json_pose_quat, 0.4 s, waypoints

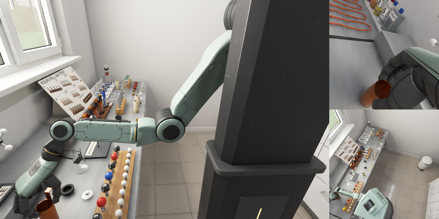R -64 639 89, 0 0 -100, -70 72 0, 41, tips 20 26 148, 31 85 150, 8 87 150, -13 49 75. Base. Camera -461 267 627, 90 -5 -44, -5 -100 1
{"arm": {"position": [-0.064, 0.639, 0.089], "rotation": [0.000, -0.376, 0.927, -0.001], "gripper": 0.041, "thumb": [0.020, 0.026, 0.148], "index": [0.031, 0.085, 0.150], "middle": [0.008, 0.087, 0.150], "ring": [-0.013, 0.049, 0.075]}, "base": [0.000, 0.000, 0.000]}

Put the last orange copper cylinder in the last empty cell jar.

{"arm": {"position": [-0.065, 0.639, 0.092], "rotation": [-0.001, -0.249, 0.968, -0.002], "gripper": 0.026, "thumb": [0.021, 0.048, 0.143], "index": [0.030, 0.073, 0.148], "middle": [0.007, 0.075, 0.147], "ring": [-0.013, 0.050, 0.070]}}
